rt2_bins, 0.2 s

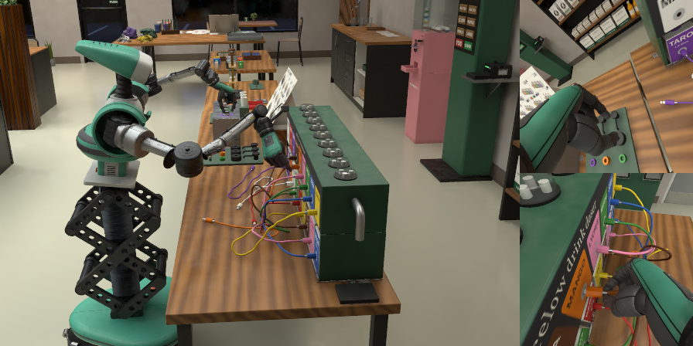R 643 -295 202, 55 6 -83, -20 -96 -20, 0, tips 9 49 121, 15 62 127, 7 45 63, -10 43 56, -22 42 51. L 468 327 267, 1 1 -100, -98 -18 -1, 13, tips 15 -27 124, 15 -67 126, 7 -44 74, -10 -40 66, -21 -39 59. Base. Camera 312 -2095 875, 11 93 -36, 99 -13 -2

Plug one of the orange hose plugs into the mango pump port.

0 128 127 129 128 128 128 255 128 128 128 128 128 128 128 128 128 128 128 128 128 128 128 128 128 128 128 128 128 220 128 128 128 128 128 128 128 128 128 128 128 128 128 128 128 128 128 128
